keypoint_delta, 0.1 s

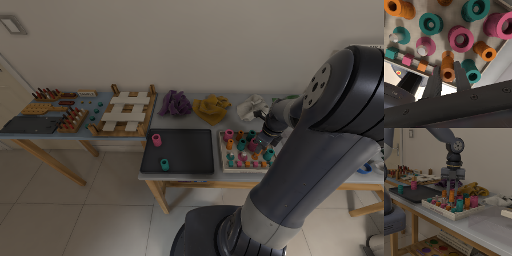R 291 578 365, -1 100 0, 75 1 66, 24. Base. Head 0 50. Camera 1472, 0 77 64, 100 0 0

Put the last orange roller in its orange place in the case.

R500519499503501504496501498 B500500500
